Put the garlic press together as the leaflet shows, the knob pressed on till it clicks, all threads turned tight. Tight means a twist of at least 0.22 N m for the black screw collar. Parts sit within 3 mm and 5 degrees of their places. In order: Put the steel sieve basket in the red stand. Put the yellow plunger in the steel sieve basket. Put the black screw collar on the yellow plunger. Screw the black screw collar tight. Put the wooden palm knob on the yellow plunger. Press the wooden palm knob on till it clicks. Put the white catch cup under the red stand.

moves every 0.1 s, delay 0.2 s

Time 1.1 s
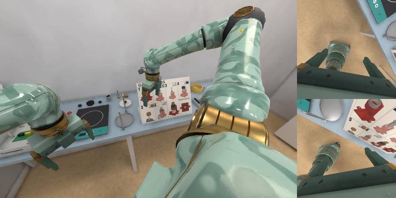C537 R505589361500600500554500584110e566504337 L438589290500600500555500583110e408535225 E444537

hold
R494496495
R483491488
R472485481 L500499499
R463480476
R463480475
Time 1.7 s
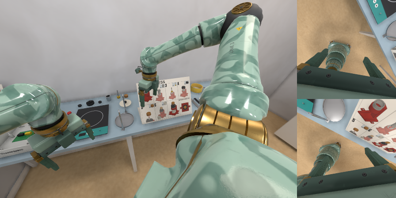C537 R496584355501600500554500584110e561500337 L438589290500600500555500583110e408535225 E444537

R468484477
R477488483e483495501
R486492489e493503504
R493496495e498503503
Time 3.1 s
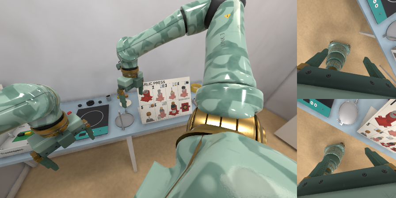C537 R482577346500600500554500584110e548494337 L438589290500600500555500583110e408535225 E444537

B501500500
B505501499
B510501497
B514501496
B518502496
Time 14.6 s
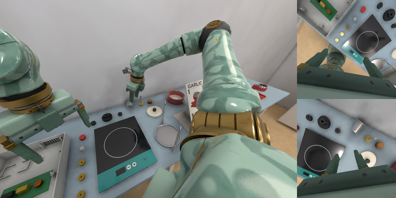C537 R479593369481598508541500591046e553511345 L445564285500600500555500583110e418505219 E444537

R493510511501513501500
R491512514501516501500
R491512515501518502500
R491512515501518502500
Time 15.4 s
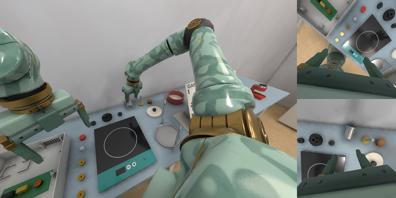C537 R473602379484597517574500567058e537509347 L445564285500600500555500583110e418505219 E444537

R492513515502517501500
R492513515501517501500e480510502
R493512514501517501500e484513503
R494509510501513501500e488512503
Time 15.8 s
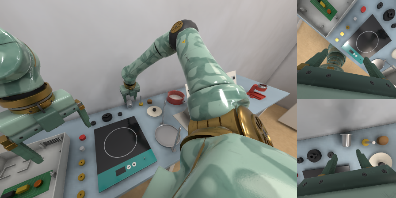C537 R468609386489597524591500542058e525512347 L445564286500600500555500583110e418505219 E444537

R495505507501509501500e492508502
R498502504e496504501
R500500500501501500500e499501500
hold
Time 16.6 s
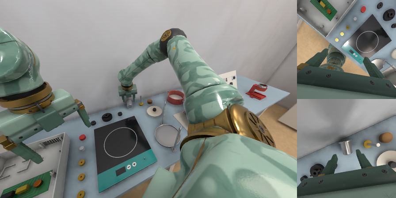C537 R466612390492596527596500528058e522516348 L445564285500600500555500583110e418505219 E444537

R500508505
R499517509
R500524506
R500527502
R500522500
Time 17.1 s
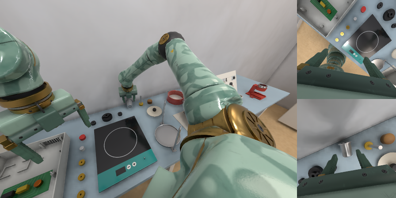C537 R466617392493596526596500528058e519521349 L445564285500600500555500583110e418505219 E444537

R500514499
R500507499
hold
hold
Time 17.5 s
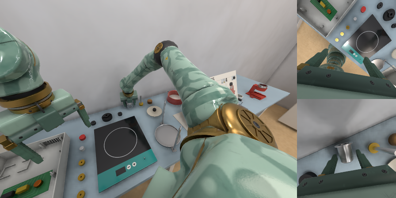C537 R466626392493596527596500528058e517525349 L445564285500600500555500583110e418505219 E444537

hold
R501499500500500500475 L500500499500500500462
hold
L501499500
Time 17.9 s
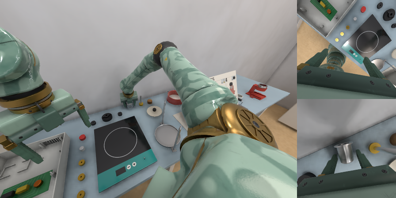C537 R466626392493596527596500528040e517525349 L445564285500600500555500583078e418505219 E444537

L501499500
hold
hold
R501492496500500500504 L496499500503502500500
R504480491 L488498502507505499500
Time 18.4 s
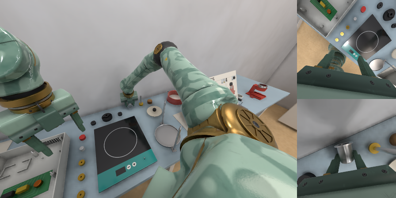C537 R466626392493596527596500528040e517525349 L446564285500600500555500583072e418505219 E444537

R505471487502497500500 L482496503511506497500
R505470485506490499500e523477497 L480496503512507497500
R502473484508485499500e521481497 L479496503512508497500
R498476482508484499500e515482495 L481497504512508496500
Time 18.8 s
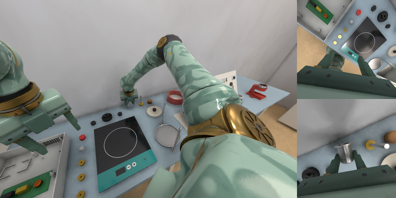C537 R468616388491595530594498534040e523516348 L438563287503599514562487577072e410509212 E444537

R494480479509484499500e516489497 L480497504512508496500
R489482477509483500500e513492498 L480495504512508495500
R487485476509483501500e507493498 L481495503512508495500
R486488475508484502500 L482496503512508495500
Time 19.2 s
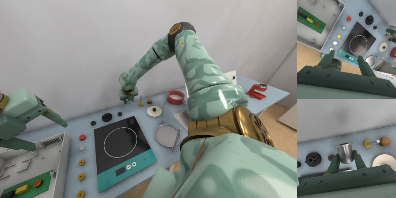C537 R466607380483591538584493554040e530510347 L431562289511595529569472566072e401518203 E444537

R484491475508484502500 L482497503512508494500
R483491475508483502500 L481498504511507493500
R483491474508483503500 L483500507510507493500
R484490474508484504500 L487505510510508493500
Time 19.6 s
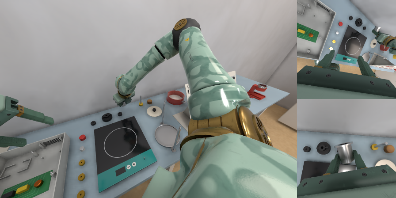C537 R459603369471585544568486572040e530509346 L422560290524587544573455551072e396530196 E444537

R484490474508484504500 L492510512509507494500
R483491474508483504500 L498515513506504496500
R484491473507483505500 L503515511503501498500
R484490473506484506500 L505511508
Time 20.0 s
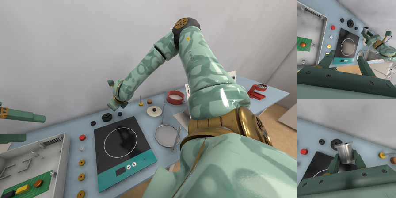C537 R450598356453576544546479586040e530509346 L417564296538577552573441535072e395540197 E444537

R484490473506484506500 L504506504
R483490473507483506500 L502502501
R483490472506483507500
R484490472505484507500
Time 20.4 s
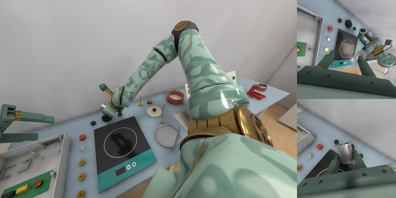C537 R443594344436567537525473593040e530512347 L418568298538576553572440534072e395543199 E444537

R484490472505483507500
R484490471505483507500
R484490471504483508500e495507501
R484490471504483508500e496505502
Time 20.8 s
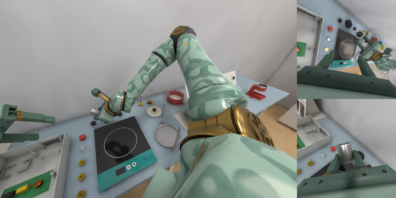C537 R436590331422557524504467594040e529515349 L418568298538576553572440534072e395543199 E444537

R485490470504483508500e496510503
R485489470503483509500e496511503
R486490471502484509500e495513503
R486491472502484508500
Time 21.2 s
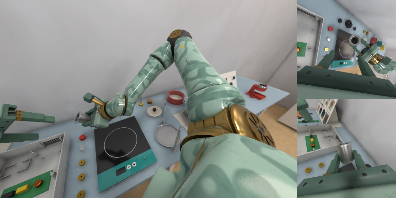C537 R429585318411546505485461591040e526518349 L418567298538576553572440534072e395542199 E444537

R488491477501486507500
R493494483501490505500
R496496490500494503500
hold
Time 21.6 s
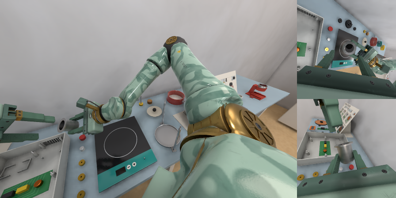C537 R424582309408537489472457586040e524523350 L418567298538576553572440535072e396543199 E444537

hold
R501500500
hold
hold
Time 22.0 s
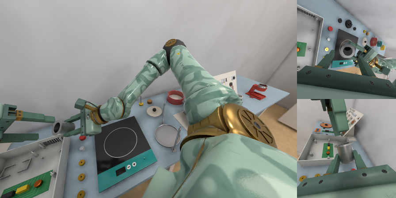C537 R423582307408536486470457585040e524524351 L418567298538576553572440534072e396543199 E444537

L505506506
L509511512
L509512512
L507510508
L504505503501501500500
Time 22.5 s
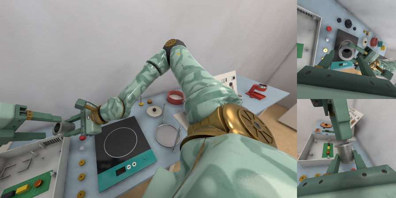C537 R423582307408536486470457585040e524524350 L421571302538576552572440535072e397545202 E444537

L501501500
hold
hold
hold
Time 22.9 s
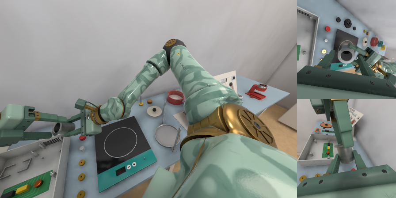C537 R423582307408536486470457585040e524524351 L422573303538576553573440533072e397546203 E444537

hold
hold
L501499499
hold
hold
hold
L500499500500500500474
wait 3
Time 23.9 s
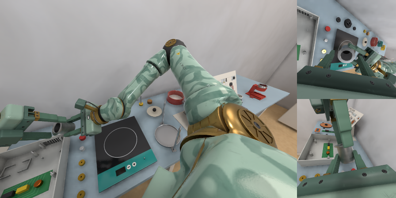C537 R423582307408536486470457585040e524524351 L422573303538576553573440533052e397546203 E444537

hold
L501499499500500500494
hold
hold
R500500500500500500516
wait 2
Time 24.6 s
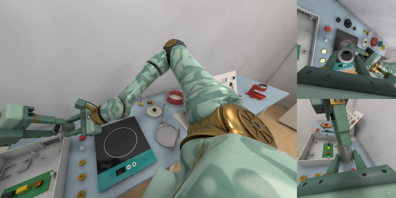C537 R423582307408536486470457585056e524524351 L422573303538576553573440534052e397546203 E444537

hold
R501499499
hold
R503498500
R509496501
R515494502
R521491503
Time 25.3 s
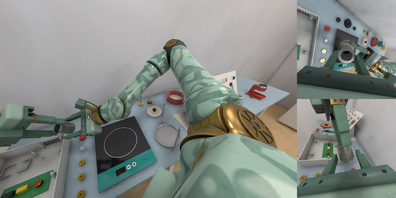C537 R425581307408536486470457585056e526524351 L422573303539576553573440534052e397546203 E444537

R523491505500501500500 L501499498
R520497515500507497500 L504499487498500502500
R517503527499514493500 L507498474495501504500
R519507538498522490500 L510497461492503507500
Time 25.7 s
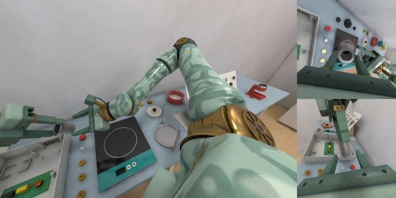C537 R434578311408537490473457586056e537522351 L423573300537577552573441534052e396545201 E444537

R525509548496529487500e508474491 L512497452489504509500
R528510552494532485500 L513497448488504510500
R529510552493533485500 L513496447488504510500
R529510551492533487500 L513496447487504509500
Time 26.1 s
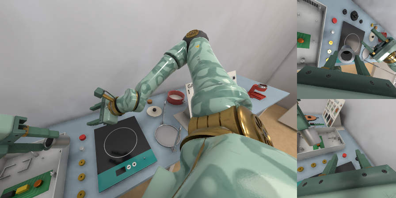C537 R442582328416551517497464593056e542512348 L427572284530586541580454538052e394536191 E444537

R530510551491533488500 L513497447487504509500
R531509550489533489500e491474486 L514496448488504510500
R531508548488533490500e489475486 L513496448488503510500
R530508547487533491500e494490494 L512496447487503510500
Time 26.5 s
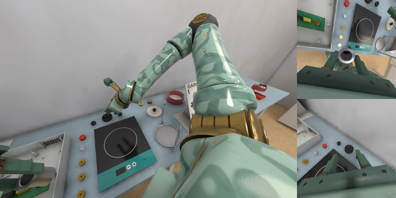C537 R455587350442569543536474590056e541503343 L433571261519595524588473540052e394525181 E444537

R530508546486533493500e496498499 L512495449488504510500
R530509546485533495500e494498499 L511495456489504509500
R530508544485533496500e492501501 L509496464491502507500
R528508543485532498500 L506498476
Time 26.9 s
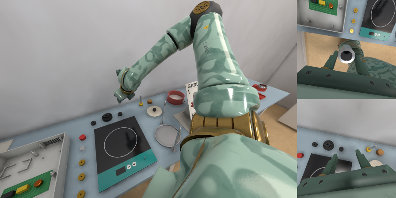C537 R470591373478586546577486563056e539500342 L439569237503600505592495538052e397514174 E444537

R527507543485532500500 L504499487498501501500
R525508540486530502500 L502499494
R522510534487527503500
R515515523491521503500
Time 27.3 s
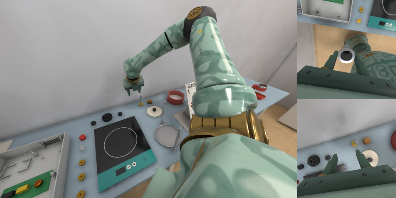C537 R481595392497595531597496522056e538506345 L441569230500600500593500537052e398511172 E444537

R508518512495513502500
R503516505498506501500
R501511501
R500505499500500500500
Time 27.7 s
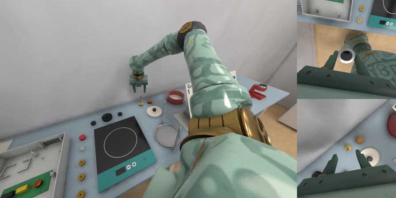C537 R486601399500598521600499500056e535513348 L441569230500600500593500537052e398511172 E444537

R500501499
hold
hold
hold
R501506501500500500480
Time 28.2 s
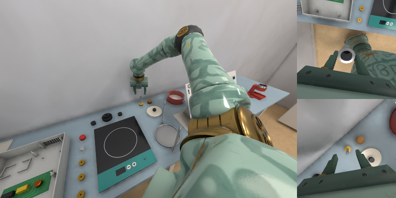C537 R486604399501598521600500500056e535514348 L441569230500600500593500537052e398511172 E444537

R502513502
R502519502
R501522501
R500518500
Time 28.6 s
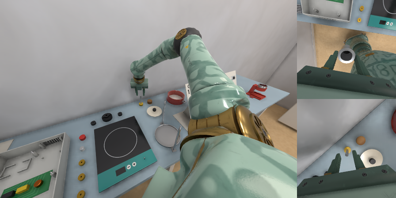C537 R486610400501598521600499500036e533516349 L441569230500600500593500537052e398511172 E444537

R500512499
R500505499
R500501500500500501500
hold
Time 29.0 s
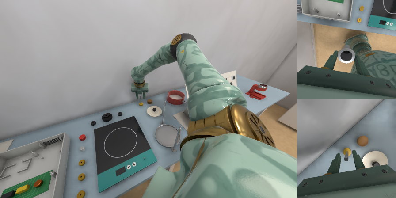C537 R486615400501598521600499500036e532519350 L441569230500600500593500537052e398511172 E444537

hold
R501499499500500500471
hold
hold
hold
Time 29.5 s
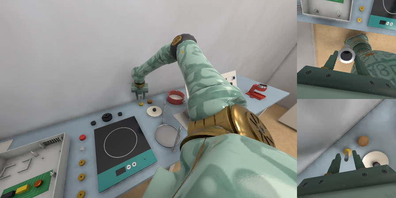C537 R486615400500598521600500500022e532519350 L441569230500600500593500537052e398511172 E444537

R500498500 L500498499
R500486499 L500491499
R498471497 L501484500
R492460491 L501485499
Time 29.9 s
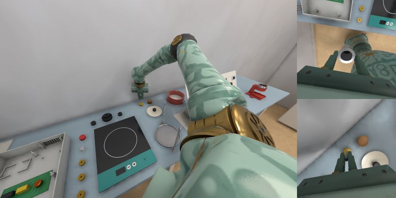C537 R486612399500598521600500500010e533518350 L441567230500600500593500537052e399510171 E444537

R485455485 L501489499
R479454480
R477455478e496478489 L500498500
R477455477e500486493
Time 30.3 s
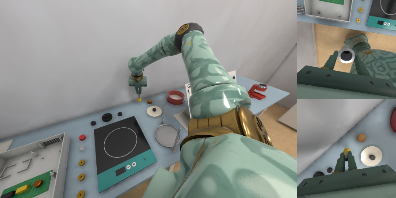C537 R480594394500598521600500500010e534507346 L441563230500600500593500537052e400507170 E444537

R478456478e501492496
R480461481e497493496
R483468484e496494496
R488478488e497497498
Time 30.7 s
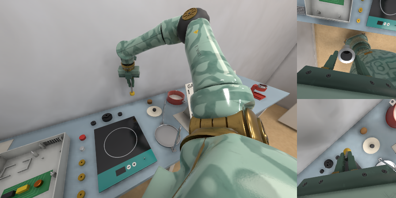C537 R472577386500598521600500500010e533503343 L441563230500600500593500537052e400507170 E444537

R494487493e498500500
R498494497
hold
hold
